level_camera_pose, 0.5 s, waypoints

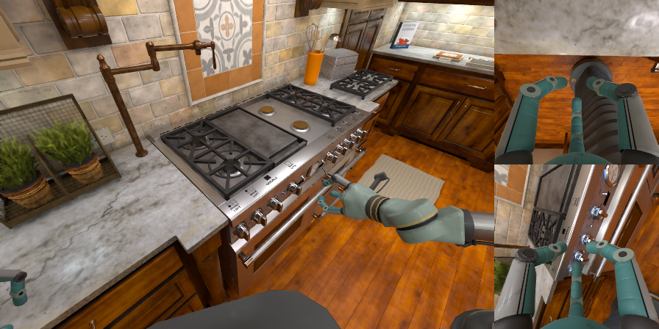R 243 473 409, -36 53 77, 23 85 -48, 34, tips 0 -25 146, 22 13 146, -22 13 146. L -440 449 96, 0 100 0, 27 0 96, 35, tips 0 26 147, 22 -12 147, -22 -13 147. Base. Head -14 41. Camera 587, 0 66 75, 100 0 0
R561618352464553577523585452034t500500500i500500500m500500500 L390612274500600500527500596035t500500500i500500500m500500500 B500500500 E500500

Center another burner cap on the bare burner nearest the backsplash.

Rt500501500m498501499 L390612274500600500527500596036 B507538533 E499500
